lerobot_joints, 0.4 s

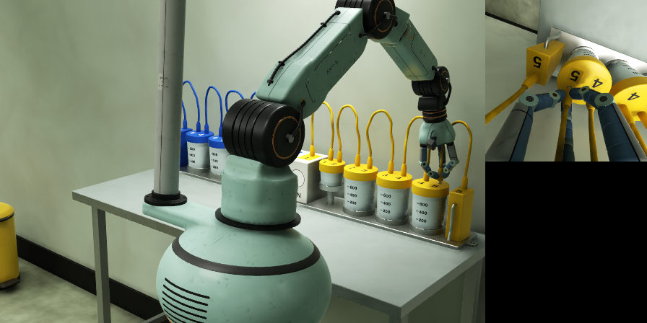R joints 3 46 76 -8 43 -76, 650 -57 170, 19 -11 -98, 21 98 -7, 7, tips 0 -9 144, 12 8 145, -10 7 146. Torso joints 315. Base. Camera -970 -802 676, 72 64 -27, 67 -75 0
{"j1.pos": 2.7, "j2.pos": 46.3, "j3.pos": 75.6, "j4.pos": -8.5, "j5.pos": 42.8, "j6.pos": -75.5, "grip.pos": 5, "thumb_x.pos": 0.0, "thumb_y.pos": -8.9, "thumb_z.pos": 144.0, "index_x.pos": 11.5, "index_y.pos": 7.7, "index_z.pos": 145.1, "middle_x.pos": -10.4, "middle_y.pos": 6.6, "middle_z.pos": 145.5, "t1.pos": 315.2, "forward.pos": 0.0, "left.pos": 0.0, "turn_left.pos": 0.0}

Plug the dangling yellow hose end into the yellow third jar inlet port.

{"j1.pos": 2.8, "j2.pos": 47.7, "j3.pos": 75.2, "j4.pos": -8.5, "j5.pos": 42.2, "j6.pos": -75.5, "grip.pos": 31, "thumb_x.pos": 0.0, "thumb_y.pos": 23.6, "thumb_z.pos": 117.5, "index_x.pos": -28.8, "index_y.pos": -16.0, "index_z.pos": 101.2, "middle_x.pos": 29.8, "middle_y.pos": -17.5, "middle_z.pos": 100.6, "t1.pos": 314.7, "forward.pos": -0.1, "left.pos": 0.1, "turn_left.pos": 0.0}
